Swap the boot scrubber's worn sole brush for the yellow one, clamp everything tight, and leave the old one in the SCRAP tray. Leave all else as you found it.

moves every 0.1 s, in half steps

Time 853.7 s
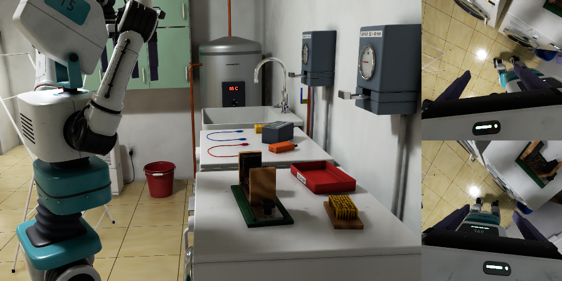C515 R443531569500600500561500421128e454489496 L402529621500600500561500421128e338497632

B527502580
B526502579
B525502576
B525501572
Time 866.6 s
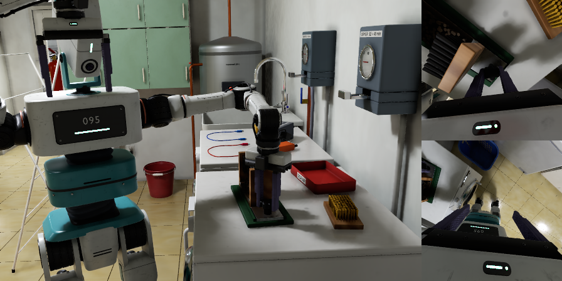C515 R418530481500600500411500454128e347489481 L538624511500600500584500446040e528551586

L499500502500390500500
L499500502500390500500e499494502
L499500502500390500500
L498500503500390500500
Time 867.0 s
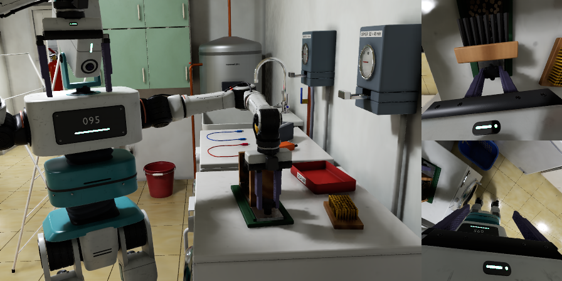C515 R418530481500600500411500454128e347489481 L538624511500600500597500526040e528551586

L498500503500390500500
L498500503500390500500
L496500502500390500500e499494502
L496500502500390500500
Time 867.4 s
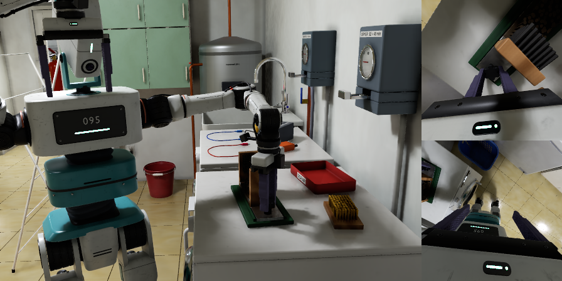C515 R418530482500600500411500454128e347489481 L538624511500600500546500589040e528551586

L496500502500390500500
L496500502500390500500
L496500502500390500500
L496500502500390500500
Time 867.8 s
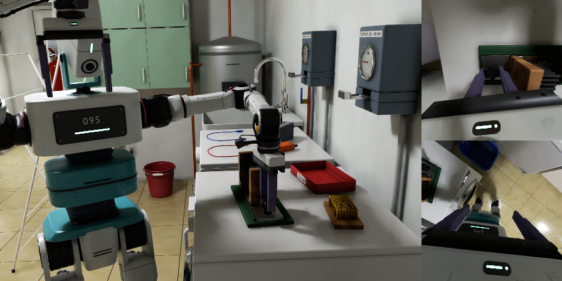C515 R418530482500600500411500454128e347489481 L538624512500600500465500594040e528551586

L496500499500392500500e499492502
L496500499500392500500
L496500499500394500500
L496500499500410500500
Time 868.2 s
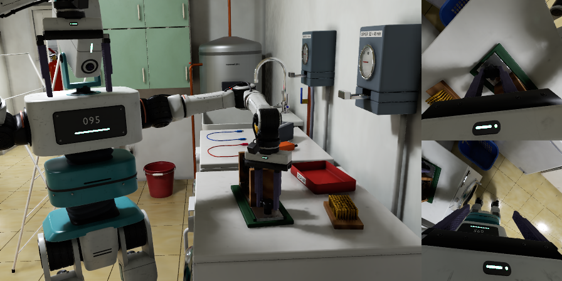C515 R418530482500600500411500454128e347489481 L538624512500600500409500540040e528550586

L497500500500430500513
L498500499500462500500
L498500499500488500500
hold
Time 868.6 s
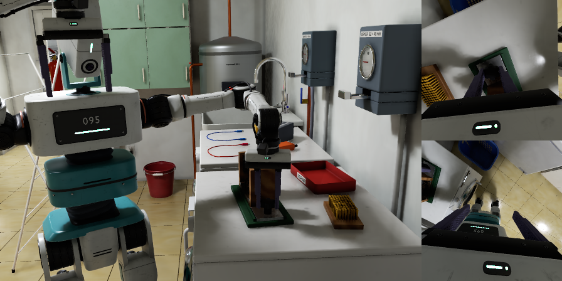C515 R418530482500600500411500454128e347489481 L538624512500600500401500517052e528551586

L498498499
hold
hold
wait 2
L500500500500546500500
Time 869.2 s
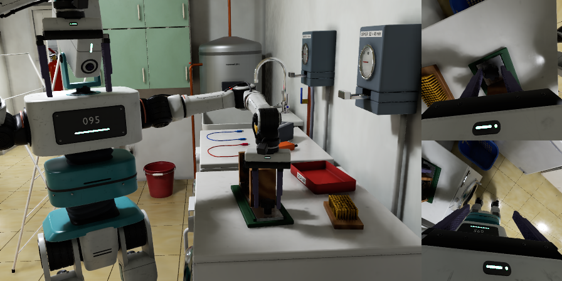C515 R418530482500600500411500454128e347489481 L538624512500600500402500517053e528550586

L500500500500592500500
L500502500500608500500e499494502
L500502500500610500500
L500498500500610500500
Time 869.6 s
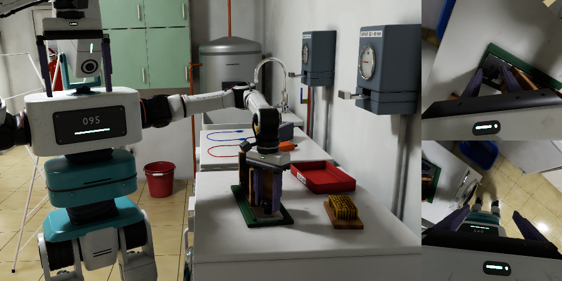C515 R418530482500600500411500454128e347489481 L538624511500600500440500580053e528550586

L499500502500610500500
L500500500500610500500
L500500500500610500500
L500500500500610500500e500498500
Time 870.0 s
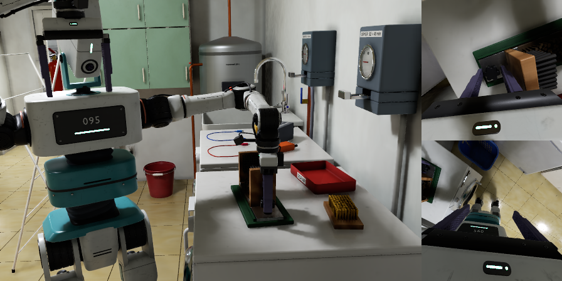C515 R418530482500600500411500454128e347489481 L537624512500600500519500598053e528551586

L500500500500610500500
L500500500500610500500
L500502500500610500500
L500500500500610500500e499496502
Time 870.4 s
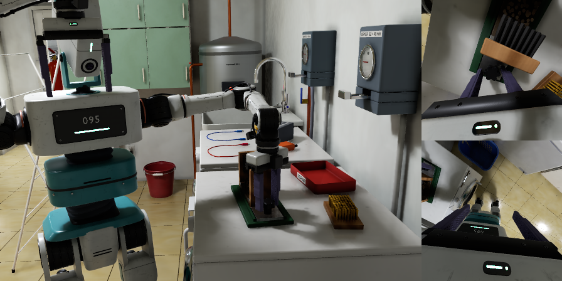C515 R418531482500600500411500454128e347488481 L537624512500600500586500552053e528551586

L500500500500610500500
L501498498500610500500
L500500500500608500500
L500500500500608500500
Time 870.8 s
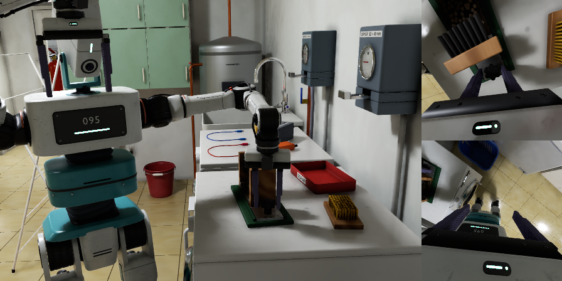C515 R418530482500600500411500454128e347489481 L537624511500600500596500472053e528551586

L500500500500610500500e500500500
L500500500500610500500
L500500500500610500500
L502502501500610500500e499496502
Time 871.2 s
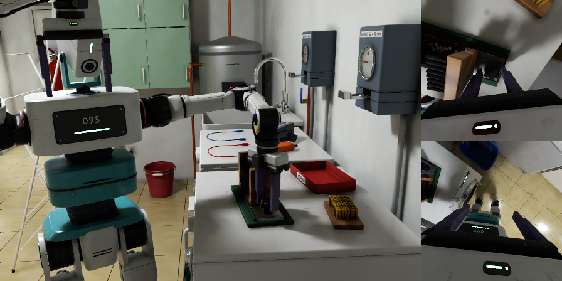C515 R418530482500600500411500454128e347489481 L537624511500600500544500410053e528552586

L500500500502610501500
L500498500500610500500
L500500500500606500500
L500500500500590500500
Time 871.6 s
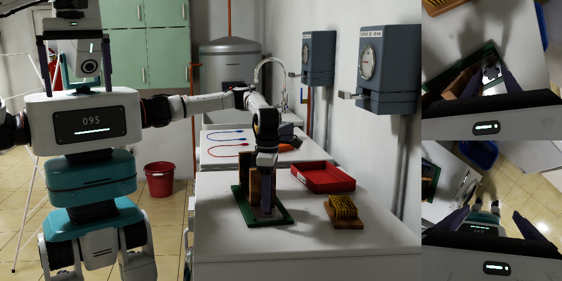C515 R418530482500600500411500454128e347489481 L537624512500600500464500407053e528551586

L500500500500568500500
L500500500500538500500
hold
L500500500501502498500
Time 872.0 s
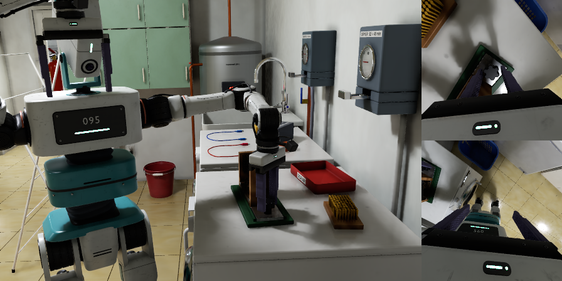C515 R418530482500600500411500454128e347489481 L537624512500600500436500423053e528552586

L500500500500500500460
L500500500500500500460
L500500500500500500460
hold
hold
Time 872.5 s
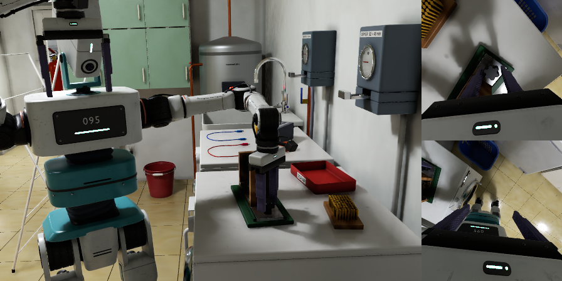C515 R418530482500600500411500454128e347489481 L537624511500600500436500424053e528552586

hold
hold
L500500500500500500490
L500500500500492500490
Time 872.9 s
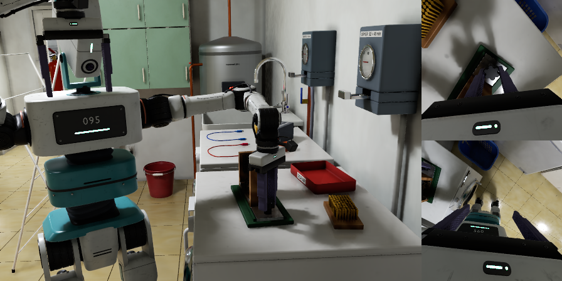C515 R418530482500600500411500454128e347489481 L538624512500600500436500424040e528552586

L500500500500454500490
L500500500500412500500e499492502
L500500500500394500500
L500500500500390500500
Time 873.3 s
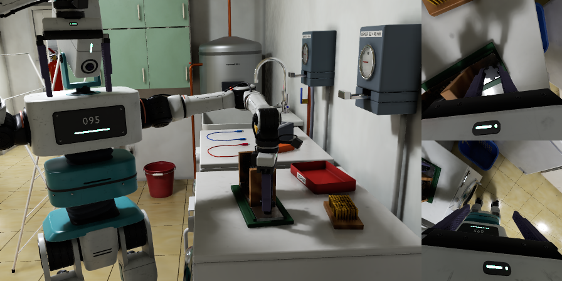C515 R418530482500600500411500454128e347489481 L537624512500600500485500401040e528551586

L500500500500390500500
L500500500500390500500
L499502502500390500500
L499502502500390500500e499494502
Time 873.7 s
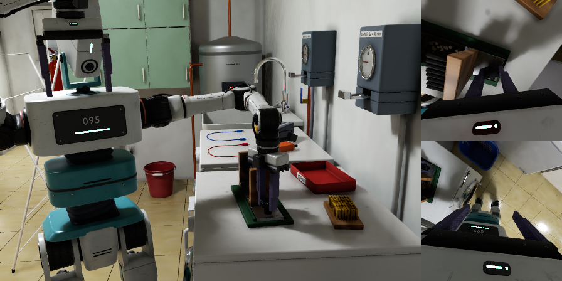C515 R418531482500600500411500454128e347489481 L538624511500600500563500422040e528552586

L499502502500390500500
L499502502500390500500
L499502502500390500500
L499502502500390500500
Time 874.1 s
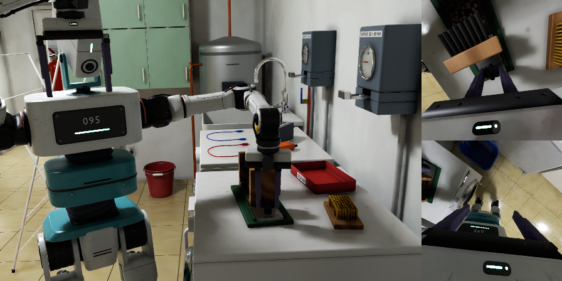C515 R418531482500600500411500454128e347489481 L538624511500600500600500494040e528551586

L498502503500390500500
L498502503500390500500e499496502
L498502503500390500500
L496502502500390500500
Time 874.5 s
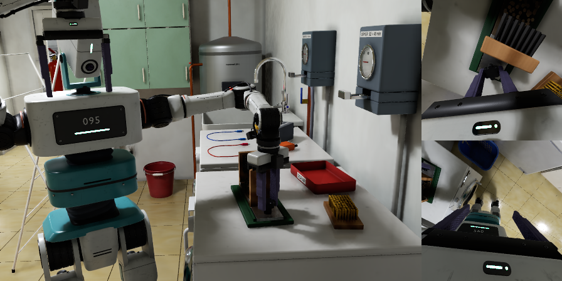C515 R418531481500600500411500454128e347489481 L538624511500600500571500570040e528551586

L496502502500390500500
L496502502500390500500
L496502502500390500500e499492502
L496502502500390500500
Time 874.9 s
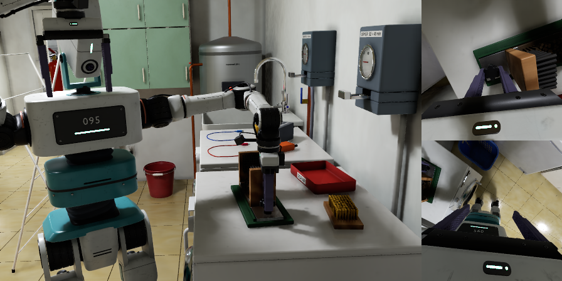C515 R418530482500600500411500454128e347489481 L538623511500600500496500600040e528550586

L496502502500390500500
L496502499500390500500
L496502499500390500500
L496502499500394500500
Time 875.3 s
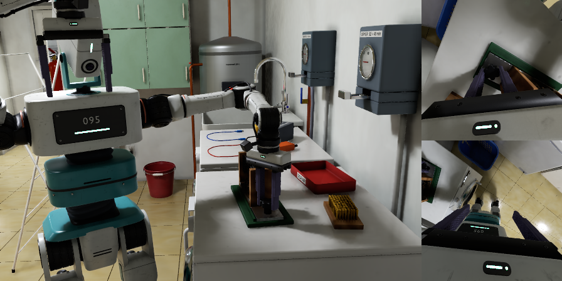C515 R418530482500600500411500454128e347489481 L538623512500600500423500564040e528551586

L496502499500410500500
L497502500500432500513e500494497
L498502499500462500500
hold
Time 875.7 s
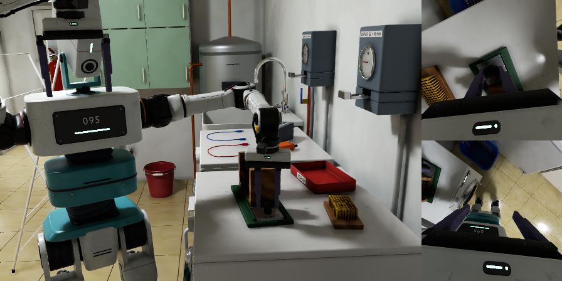C515 R418530482500600500411500454128e347489481 L538623512500600500402500518049e528550586

L498500499500498500500
hold
hold
hold
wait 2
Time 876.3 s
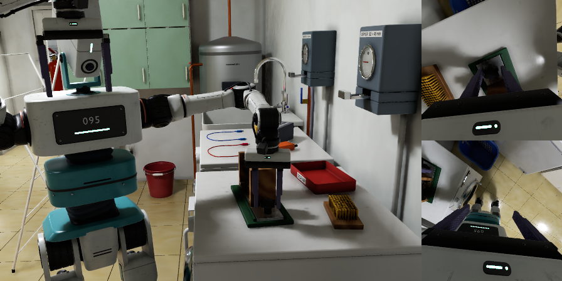C515 R418530482500600500411500454128e347489481 L537623512500600500401500517053e528550586

L500500500500546500500
L500500500500592500500
L500500500500608500500
L500500500500610500500
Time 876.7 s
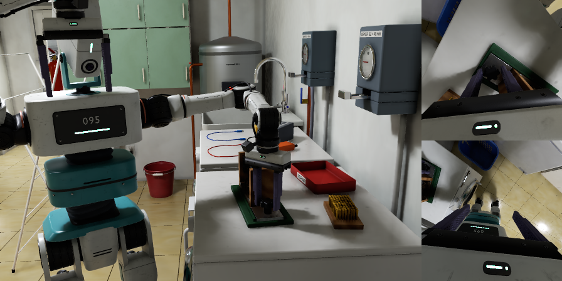C515 R418530482500600500411500454128e347489481 L537623511500600500432500573053e528551586

L500500500500610500500e499494502
L502500501500610500500
L500500500500610500500
L500502500500610500500
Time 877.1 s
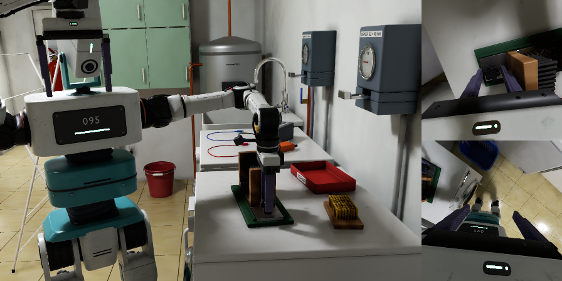C515 R418530482500600500411500454128e347489481 L537623512500600500509500600053e528550586

L500500500500610500500
L500500500500610500500
L500500500500610500500e500498500
L500500500500610500500
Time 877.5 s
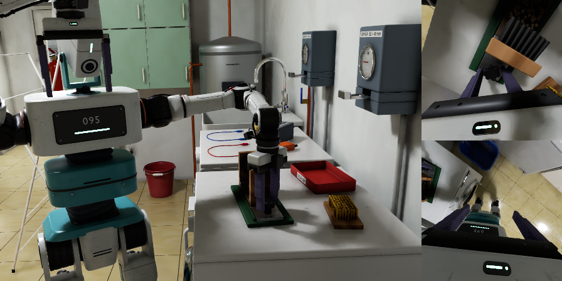C515 R418530482500600500411500454128e347489481 L537623512500600500580500561053e528551586

L500500500500610500500
L500500500500610500500
L500500500500610500500e499496502
L500500500500610500500
